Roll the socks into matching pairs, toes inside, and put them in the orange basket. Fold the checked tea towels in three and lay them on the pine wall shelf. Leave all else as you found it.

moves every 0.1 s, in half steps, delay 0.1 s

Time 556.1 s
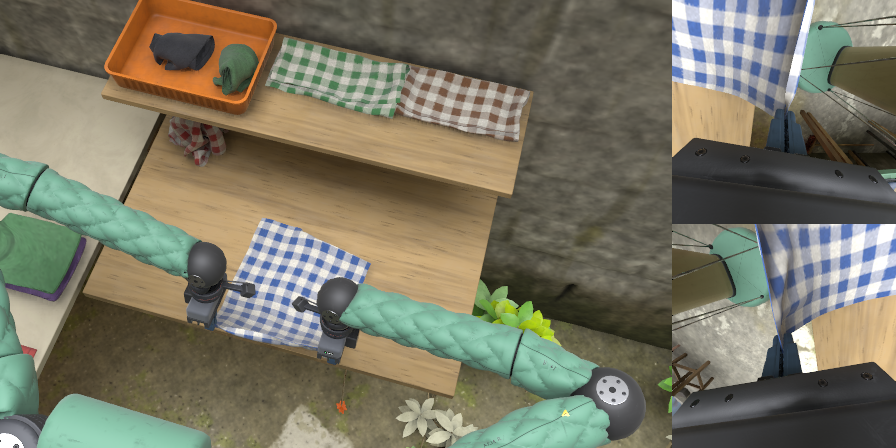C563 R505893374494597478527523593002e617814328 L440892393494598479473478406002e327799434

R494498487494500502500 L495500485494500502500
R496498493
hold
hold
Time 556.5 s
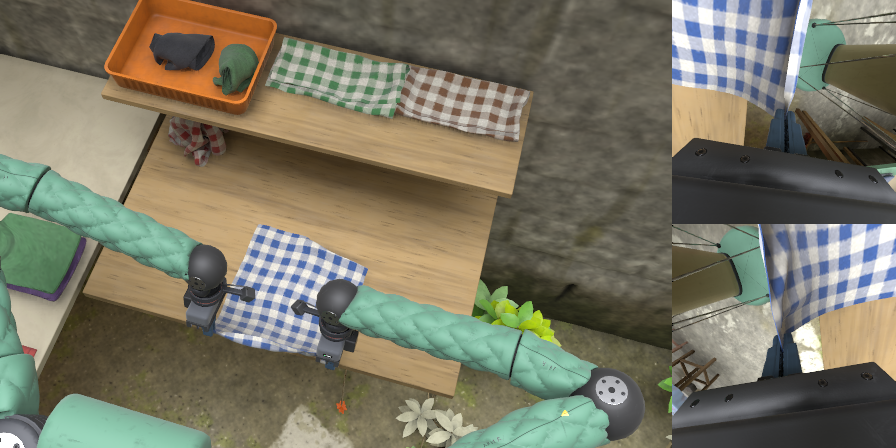C563 R504893371493596475527526593002e617814328 L439893390493597476473475407002e327800434

hold
L498498499
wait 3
R501488510502500499500 L501486510e499492498
R508476525506500498500 L506472525504500499500
R512462540508500498500 L513458542506500498500
R516452552509500495500e493472511 L516448552508500498500
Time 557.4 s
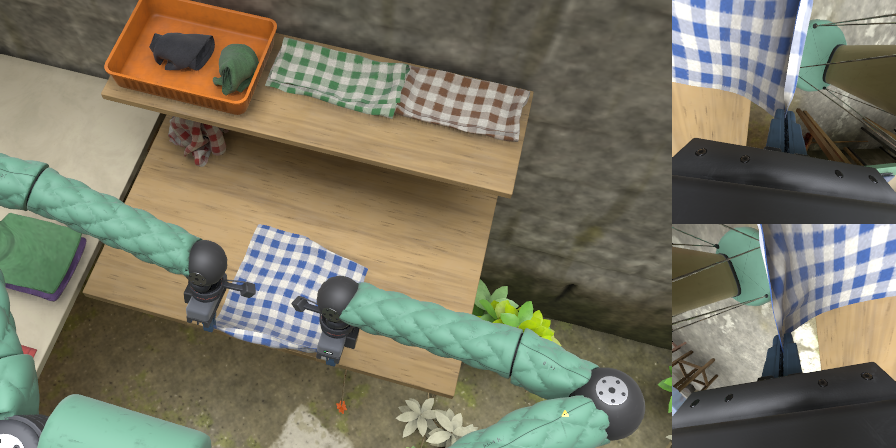C563 R505891374493597476527525593002e617814328 L440890393493597477473476407002e327798433

R516448560509500495500e490470516 L516440560510500497500
R515444562510500497500e491474513 L516438560510500497500
R516444560510500497500e493476511 L517438562510500497500
R519440561511500496500e491474511 L519436561511500496500
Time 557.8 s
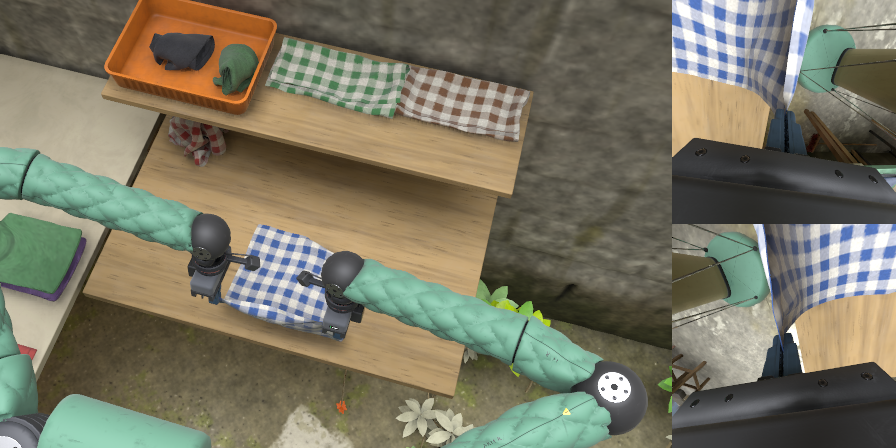C563 R508881386495598482528518594002e616808329 L443879405495598483472482406002e326792431

R519440561511500496500e490478514 L519434561511500496500
R517436562510500497500e490476516 L519434561510500497500
R517434564510500497500e487474519 L517430564508500498500
R518430566510500497500e485472519 L518428566508498498500
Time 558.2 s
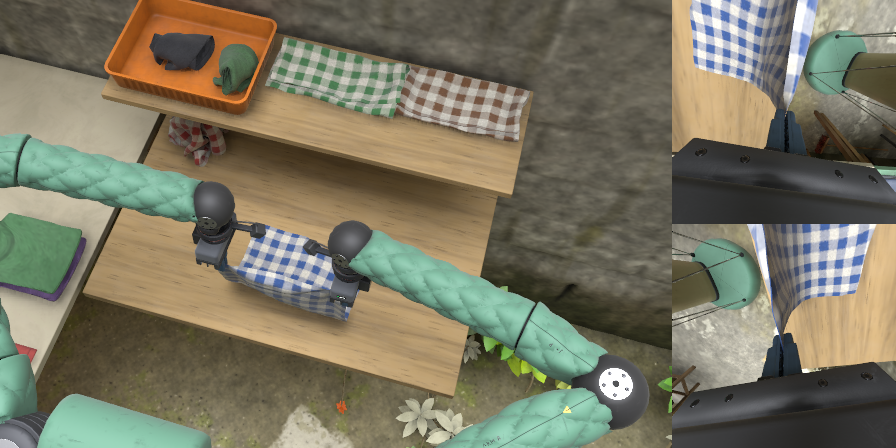C563 R512869400497599490528511595002e614802330 L448866419497599490472489405002e326785429

R518428566508500498500e484474522 L518426566508498498500
R518424566508500498500e482474524 L519422568508500498500
R519420568508500498500e481472527 L519420568508500498500
R519418568508500498500e478472530 L519420568510500497500
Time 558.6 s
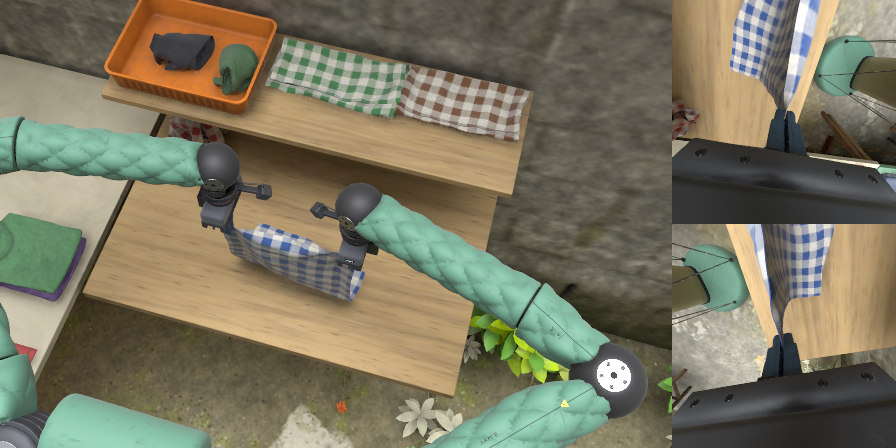C563 R516856412499600495528506596002e612795332 L451853431498600494473494404002e327779428

R519418569508500498500e476470530 L519420568510500497500
R519422568508500498500 L518422566508500498500
R517426564507500496500 L517428564508500498500e535480504
R516430560505500496500 L517432562e537478503
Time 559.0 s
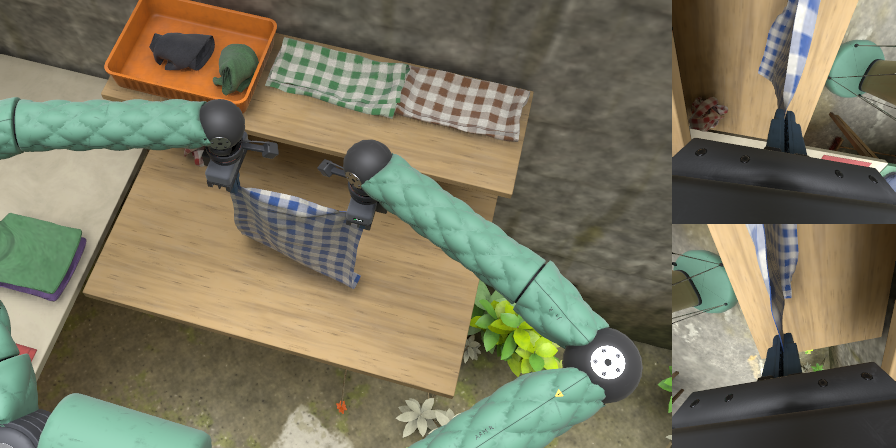C563 R521837429500600500528500596002e608788337 L456834448500600500472500404002e331773427

R516430558 L518432559
R518432557 L516434558500500500500
R515438556498500501500 L516436554
R513446550 L513446550498500501500
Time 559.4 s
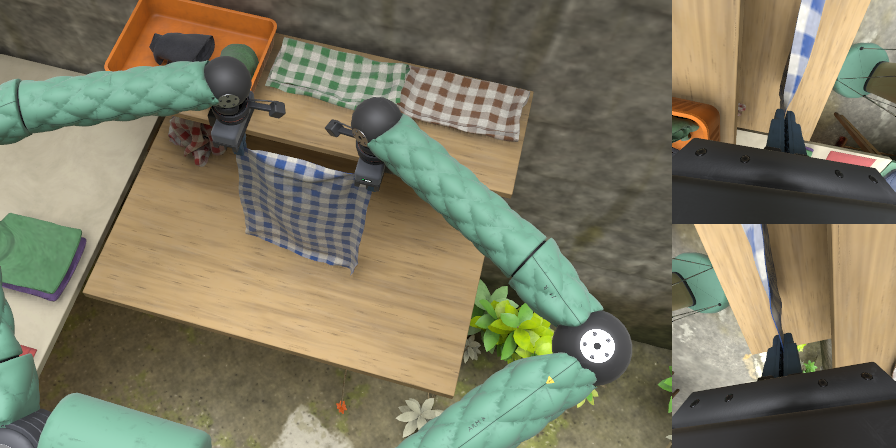C563 R525823442501600502528498596002e603783342 L460820461501600501472501404002e337768427

R511460543498500501500e470488538 L511460543e545494509
R509472537e473490533 L509472537498500501500
R507482531500500500500 L507482531
R508490525 L508490525
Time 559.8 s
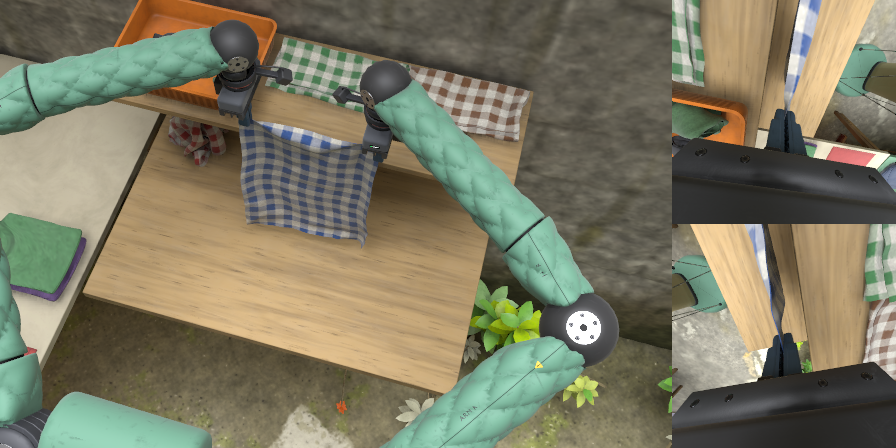C563 R528815452500600500528500596002e598779348 L463812471500600499472499404002e343766428

R505494522 L506496521
R503496518 L503496518
R502496512 L502496512
R499496504
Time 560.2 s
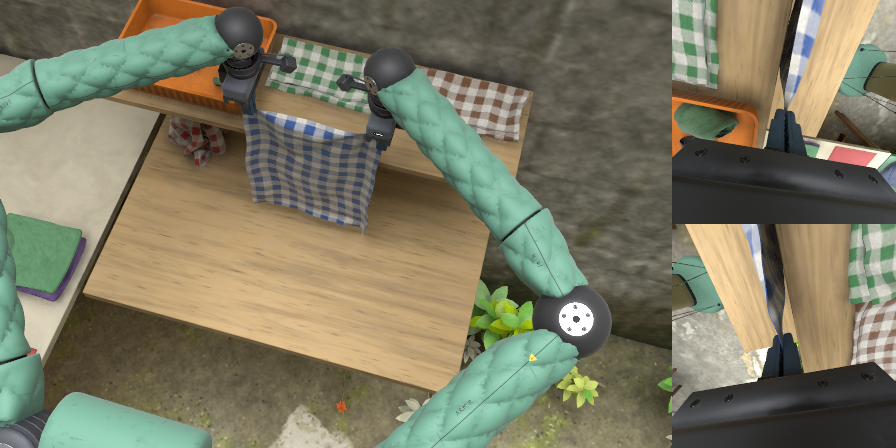C563 R529814457500600500528500596002e595779351 L464811476500600499472499404002e347767429

L500498500
hold
hold
hold
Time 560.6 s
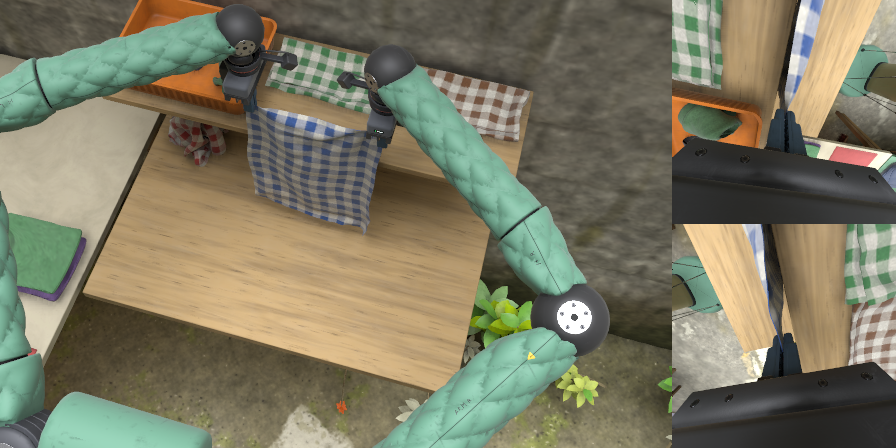C563 R529814458500600500528500596002e595779351 L465811477500600499472499404002e347767429

hold
hold
hold
hold
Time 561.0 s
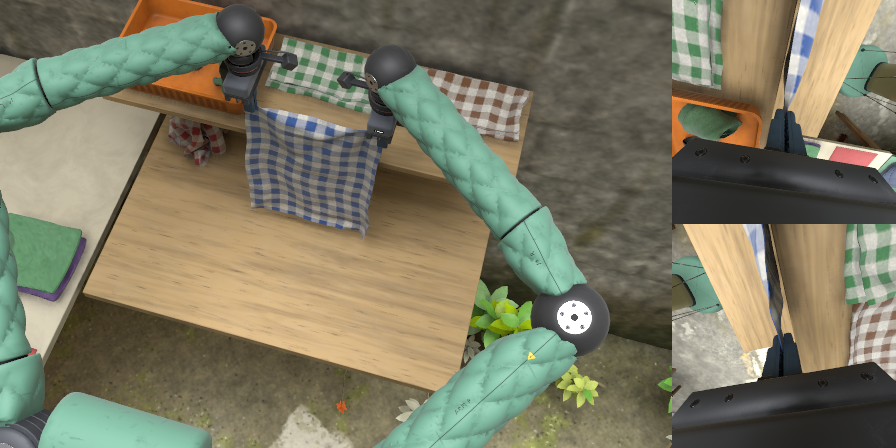C563 R530814458500600500528500596002e595779351 L465811477500600499472499404002e347767429

hold
hold
L497498497
hold
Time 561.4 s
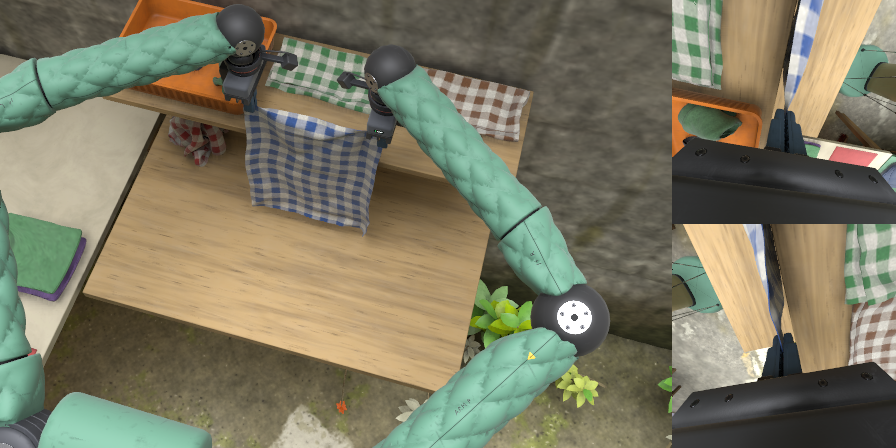C563 R529814458500600500528500596002e595779351 L465811477500600499472499404002e347767429

hold
hold
hold
hold
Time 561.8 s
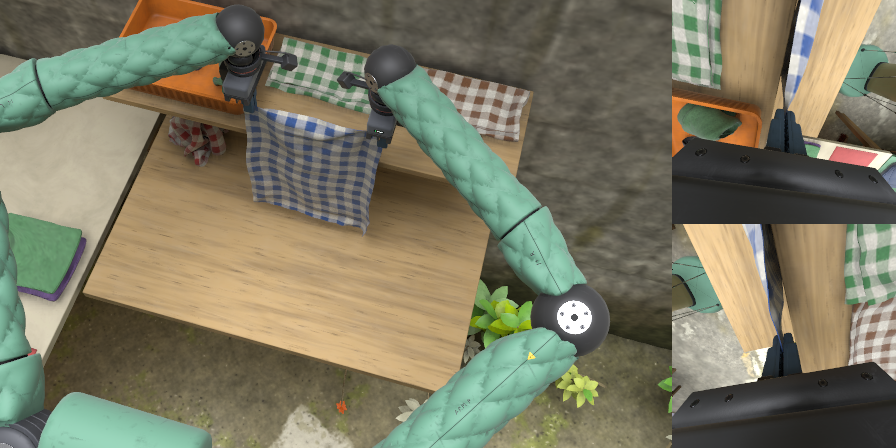C563 R529814458500600500528500596002e595779351 L465811477500600499472499404002e347767429

hold
hold
hold
hold
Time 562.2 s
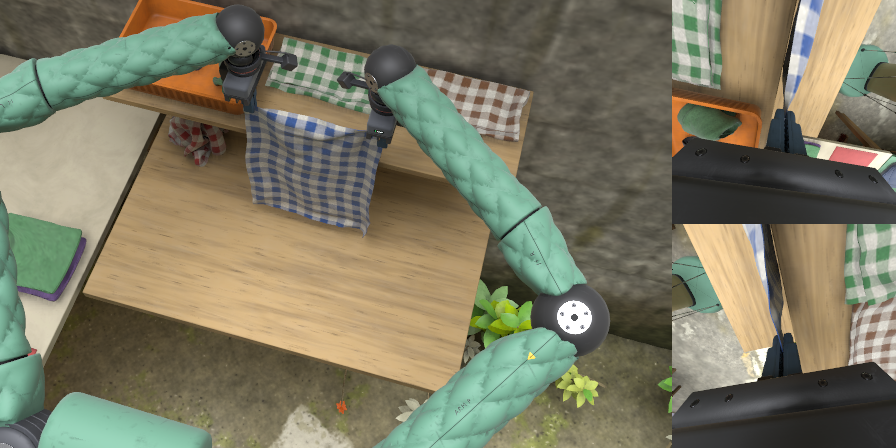C563 R529814458500600500528500596002e595779351 L465811477500600499472499404002e347767429

hold
hold
hold
R492496475 L492496473
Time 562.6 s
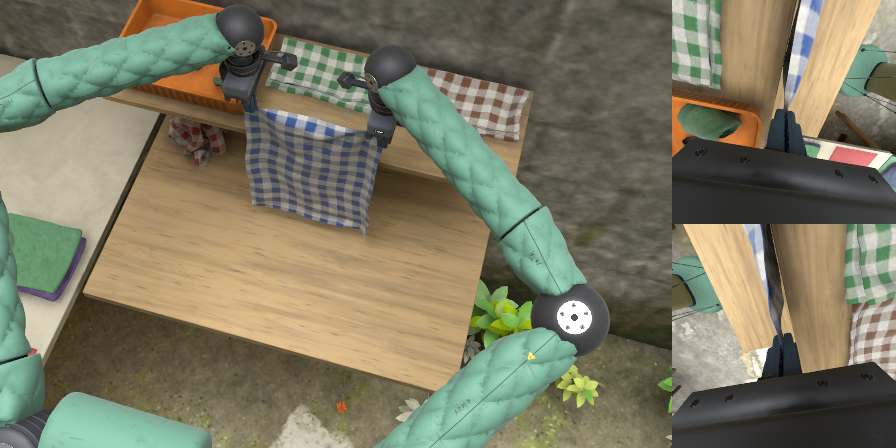C563 R529814458500600500528500596002e595779351 L465811477500600499472499404002e347767429

R485494450 L484496448e486498496
R476490422e519500473 L474494420e470494490
R468488403e523498466 L468494401e463496488
R466490395e524500463 L466496395500500500500e463500488
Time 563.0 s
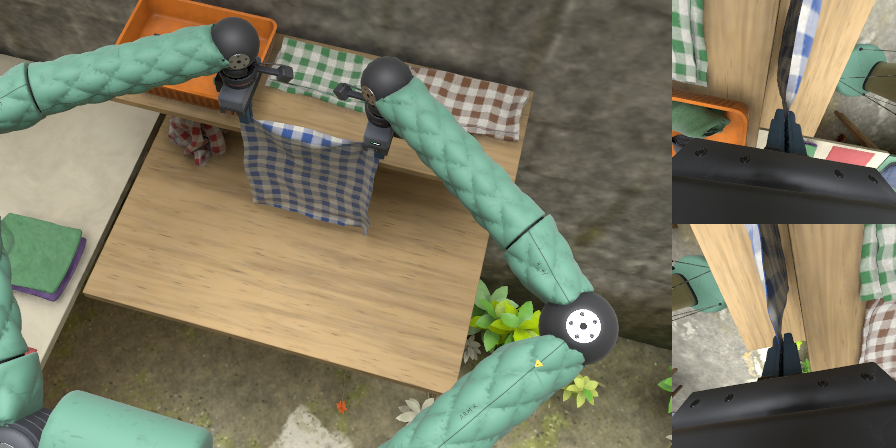C563 R527814449500600500528500596002e599779346 L462811468500600500472500404002e342765427

R468494401e521504466 L470498401e467500489
R470496409e518504469 L472498408e469498488
R474498414e517504472 L474500414e474500489
R474498416496500501500e515504474 L472498416e476500491
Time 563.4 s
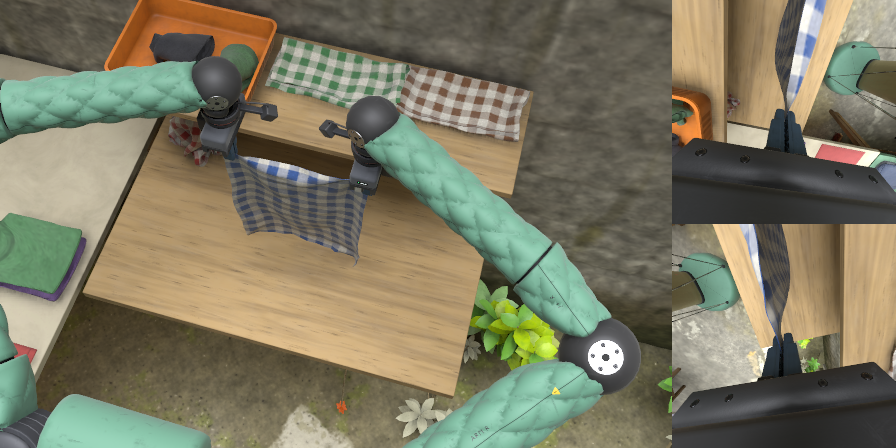C563 R522812431501600501528499596002e604778336 L457811449500600501472501404002e332763422

R473496418e514504477 L472498416e479500492
R473498418496502501500e512504478 L472498416496500501500e481500491
R473500418494500502500e510504478 L473500418494500502500e483500493
R474500420494500502500e511504480 L475500420e486500494
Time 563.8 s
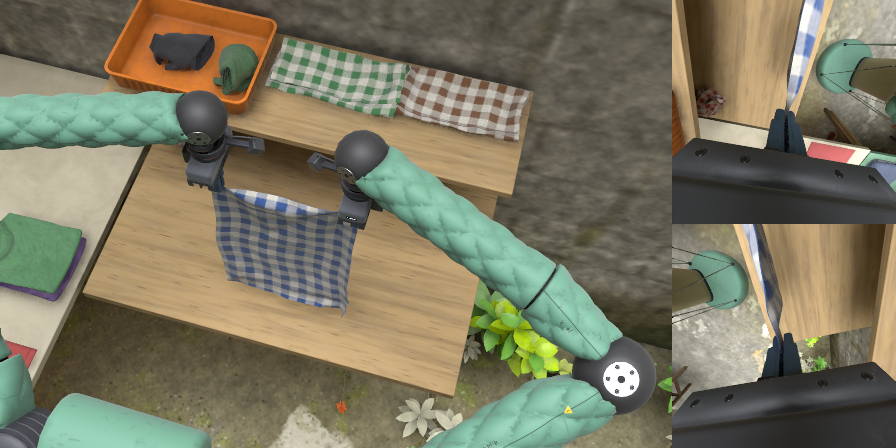C563 R517813414500600500528500596002e608777328 L452811432500600500472500404002e325761419

R477500423494500502500e509504483 L477502423496500501500e488500493
R477502432e508506485 L477504432494500502500e488502495
R479504439496500501500e507506488 L479504439
R483506451494500502500e506506492 L483504451496500501500
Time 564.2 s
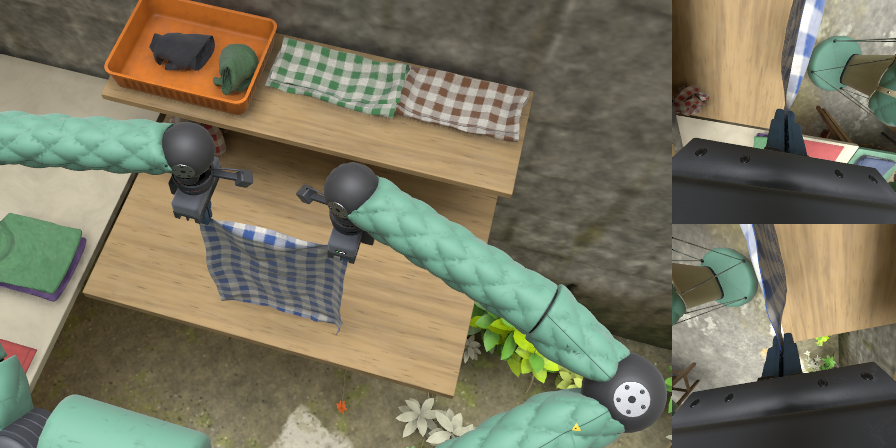C563 R511813396499600496528504596002e611777322 L446812414499600497472496404002e321760416

R486506462494500502500 L488504462496500501500
R491508478496500501500 L493506477494500502500
R494510487496500501500 L494512487
R495516491496500501500 L496518493496500501500
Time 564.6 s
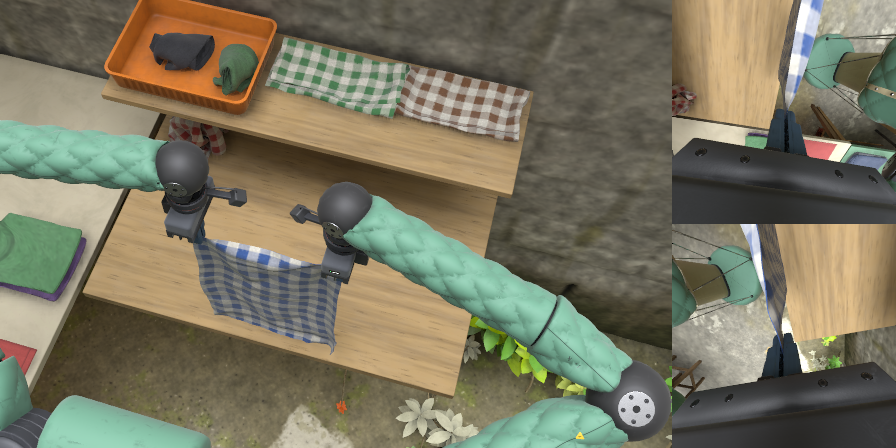C563 R509815388498600494528507596002e612778320 L444814406498600494472493404002e319760415

R496520493496500501500 L496520493
R496524493496500501500 L496524493496500501500
R499528496 L497528497
R502532508 L500534508500500500500e507518515
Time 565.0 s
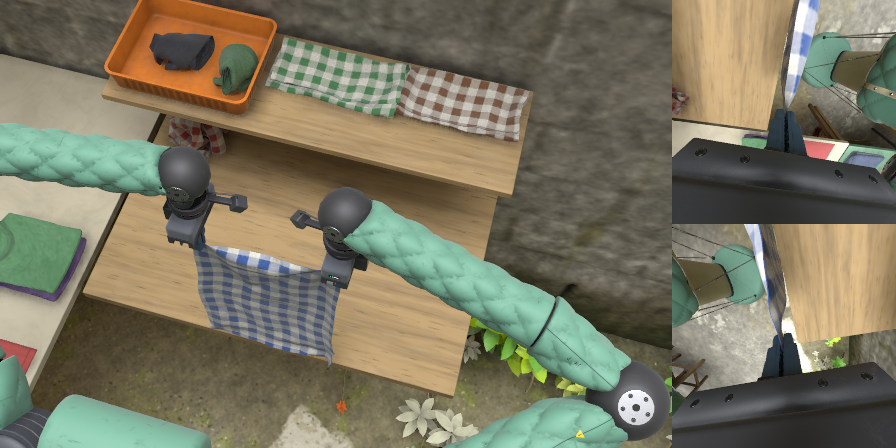C563 R509819387498600491528509595002e612780320 L444818405497600492472491404002e319763416

R505536522502500499500 L505536522504500499500e508516514
R509540535506500498500 L511540534506500498500e512522519
R513546548508500498500 L513546548506500498500e518530524
R516550560510500497500 L516552558510500497500e515528523
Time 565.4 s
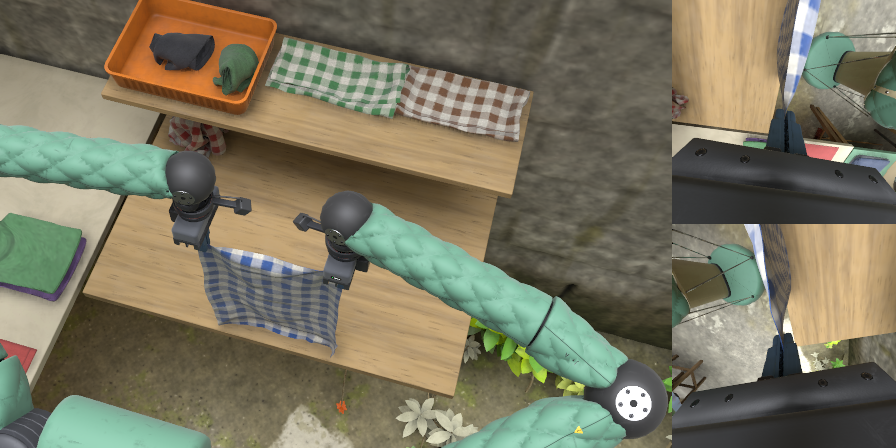C563 R510828391498600492528508596002e613784322 L445827409497600493472492404002e321766419

R518554566515500495500e497524526 L519556568515500493500e517530522
R519556569517500495500e497524524 L520556571519500494500e518530524
R519556569517500495500e496526526 L519554568519500494500e520530523
R518556566519500494500e496530528 L520556565519500494500e519530521
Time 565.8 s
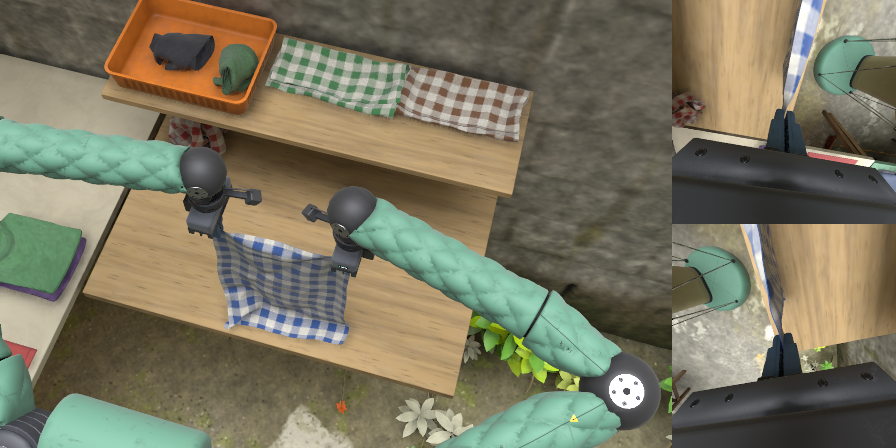C563 R513839403500600499529501596002e613788326 L448837422500600499472499404002e323771423

R518558566519500494500e497532526 L520558565519500494500e522530523
R517558564519500494500e496532526 L517558564519500494500e522532523
R516556560517500495500e496530526 L516556560517500495500e519532521
R516556558519500494500e495532525 L516556558517500493500e521534521
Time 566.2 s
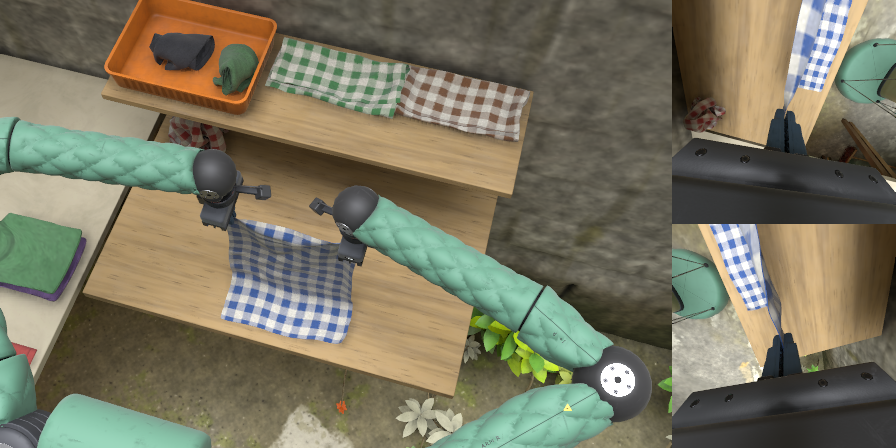C563 R518853419504599513528487595002e612794331 L453851437503599513472514405002e327776426

R516554558519500494500e495532525 L516556558519500492500e521534521
R515552556517500495500e494532527 L515552556519500494500e523532520
R513548557517500495500e494530527 L515550556517500495500e525532520
R515548556515500495500e492528528 L517548555515500495500
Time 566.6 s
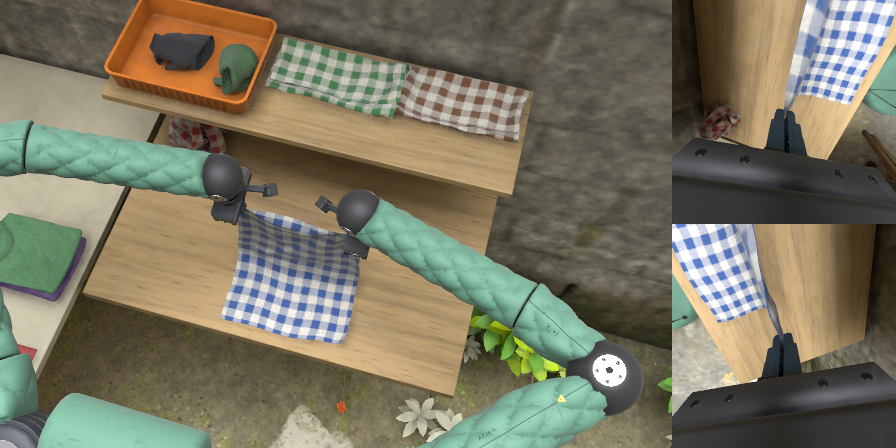C563 R522865431508597524528475593002e612799334 L457864450507597525473526407002e330782430

R514544552515500495500 L514546554515500495500
R513544550514500498500 L514544552513500496500
R513544550514500498500 L515544550513500496500
R513542550513500496500 L515542550513500496500
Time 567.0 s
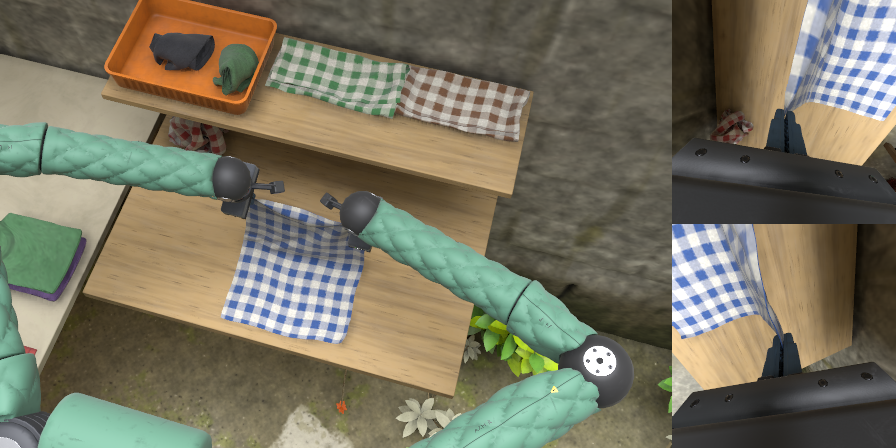C563 R525876443510594534527465590002e611805338 L460874462510594534474535410002e333787433

R513538550513500496500 L513540548513500496500e526532517
R513538548513500496500 L512538546513500494500e526530515
R512536546513500496500 L512538546513500494500e526532515
R512536545513500496500 L512538546513500496500
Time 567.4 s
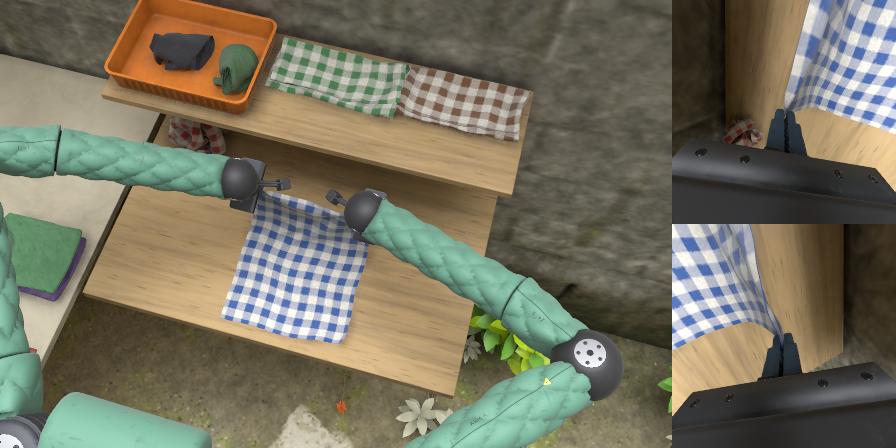C563 R528885454512590542526456586002e609810343 L463883473512590542475544414002e337793436

R511532543511500496500 L513532544513500496500
R509526535510500497500 L511526534511500496500
R506518525508500498500e489516520 L505516524508500498500
R502506512506500498500e489506518 L501506510
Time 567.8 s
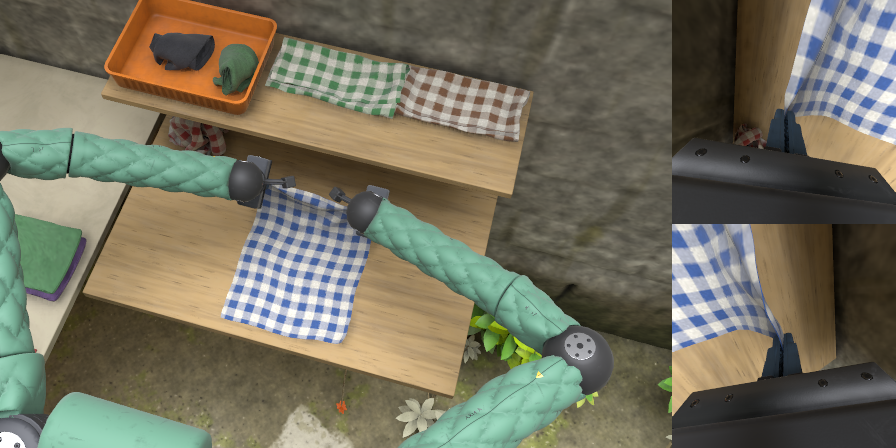C563 R531893463514586549525449583002e607815346 L466891482514586550476552418002e341798438

hold
R497494497 L498496499502500499500
hold
hold
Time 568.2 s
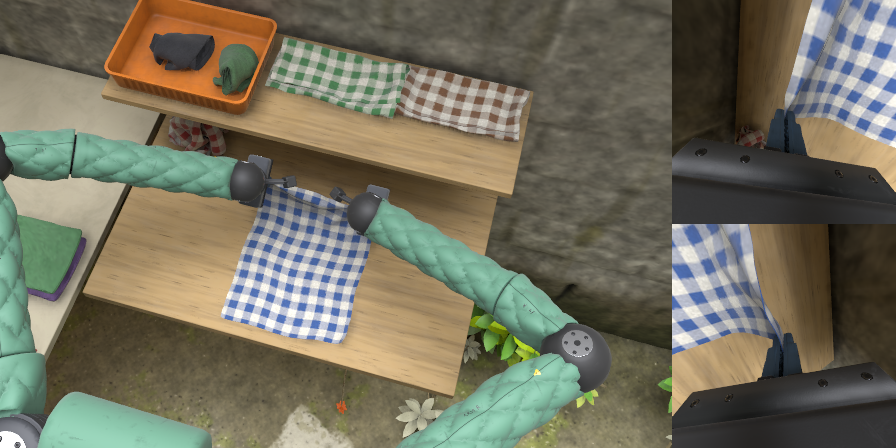C563 R531894465515585551524447581002e607815347 L467892483515585551476553419002e341799438

hold
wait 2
R494498495 L496498495498500501500
R491500492498500501500 L493502492
R488506489494500502500 L488506489496500499500
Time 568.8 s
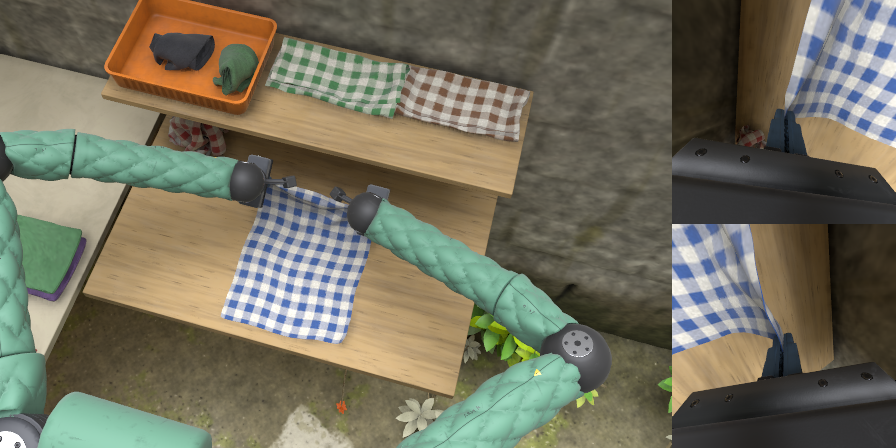C563 R531894465515585551524447581002e607815347 L466893483514585551476553418002e341799438

R487510483494498502500 L485512486494500500500
R485512479494498502500 L486514481492500502500
R487514477494500500500 L487518477492500502500
R489516476 L489520476
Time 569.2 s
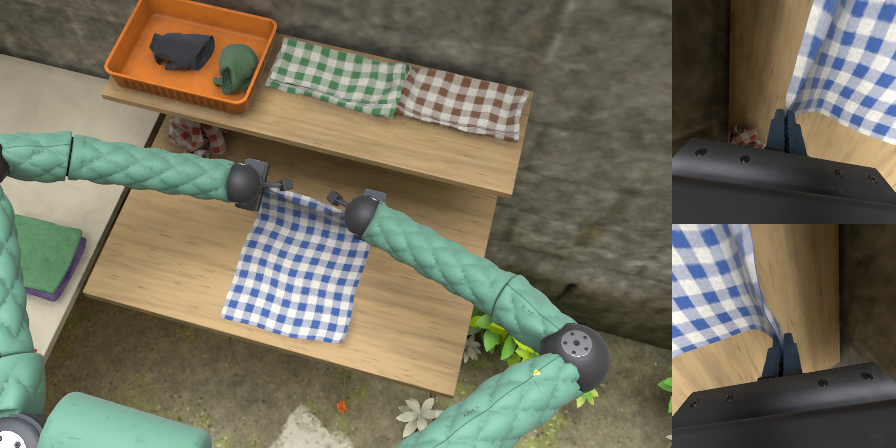C563 R529896462513587548524451583002e607816347 L464895481514587547476549416002e340801438

R489520472498500501500 L490522474e507514504
R489524470 L491524471502500499500
R490528467502500499500 L491528469
R489530466 L489532466502500499500
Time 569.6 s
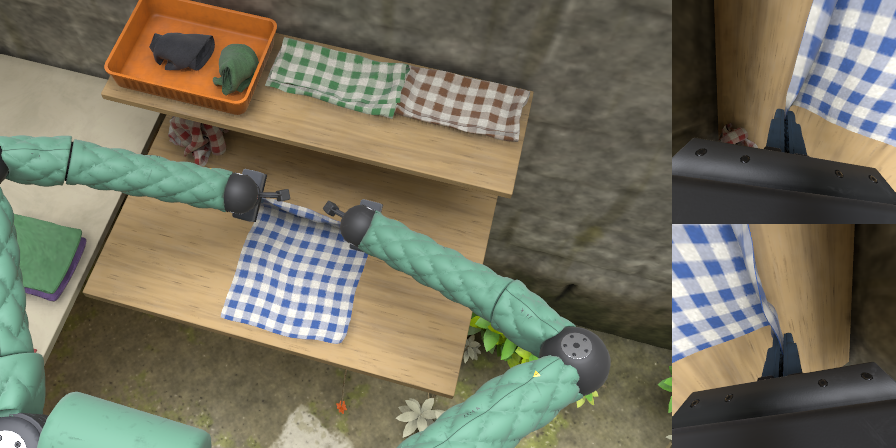C563 R527900457513588546525452584002e607818346 L463900476514588546475547416002e339802438

R489530466504500499500 L488532466504500499500
R488530466e499518502 L488528466
R487528464502500499500 L489528466504500499500
R488524466504500499500 L490526467504500499500
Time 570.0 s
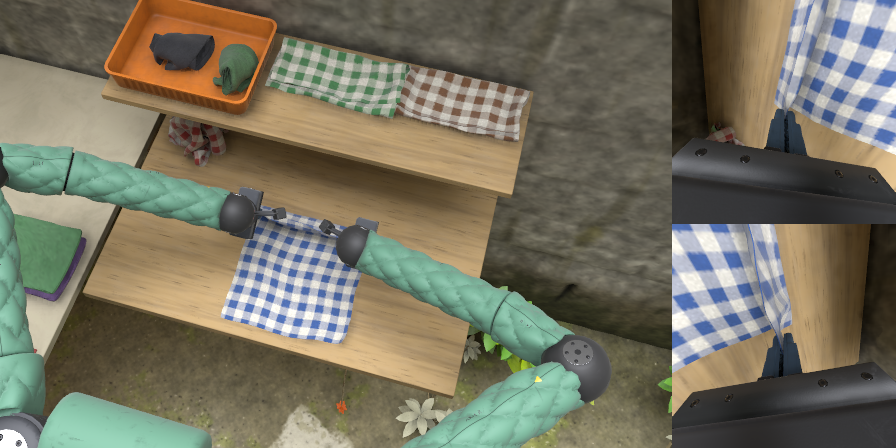C563 R525908450514587548524450583002e609822345 L460907469514587547476549417002e337807438

R489524466506500498500 L489524470506500498500
R490522467506500498500 L488522468506500498500
R490520467506500498500 L490522467506500498500e503522503
R490520467506500498500 L490522467506500498500e509522503
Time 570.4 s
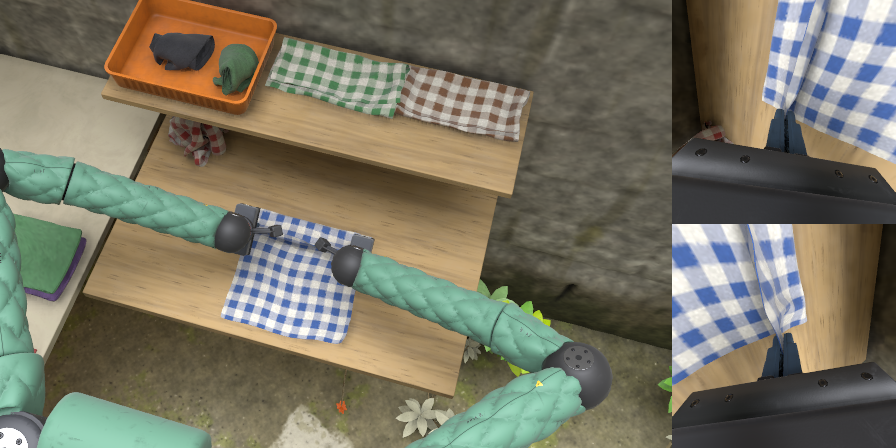C563 R523913443515585550524447582002e610826342 L458913462515585550476553418002e336811439

R489520466508500498500 L490520467506500498500e503522503
R490516467508500498500 L488520468508500498500e505526503
R488516468506500498500 L489518470
R490514474504500499500 L492514473506500498500
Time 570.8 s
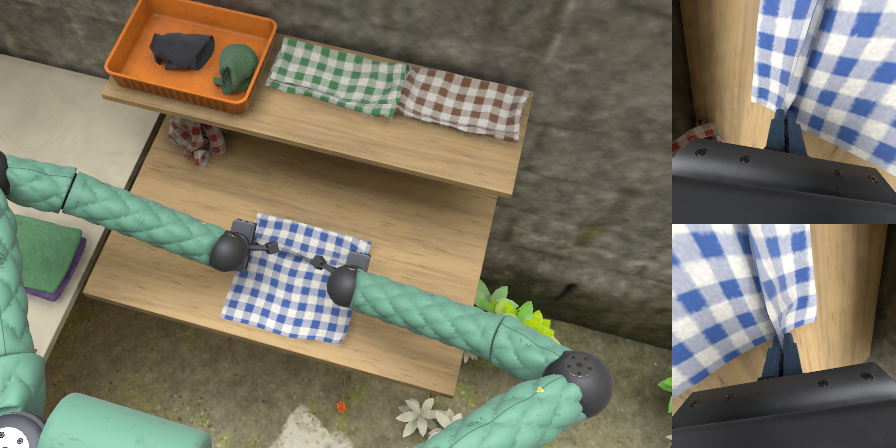C563 R521918436516582555523443579002e611830340 L457918456516583554477556421002e336815439

R492506481504500499500 L495506483
R496502489 L495504489
hold
hold
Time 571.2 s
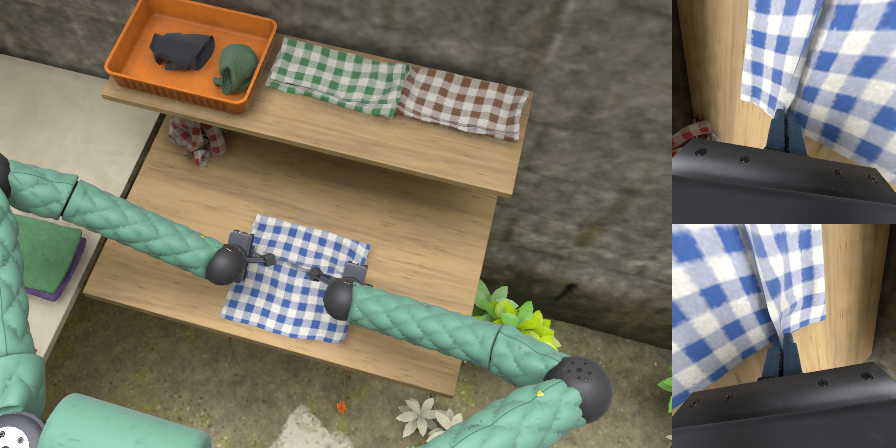C563 R520920432516581557523441577002e612833339 L455920452517581556477558422002e336817439

R498498499
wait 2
R498496499500500500505 L499498498502500499510
R498498499500500500509 L499498498502500499509
R497498497e495496510 L499498496
R498498492499500498503 L498496494500500500508
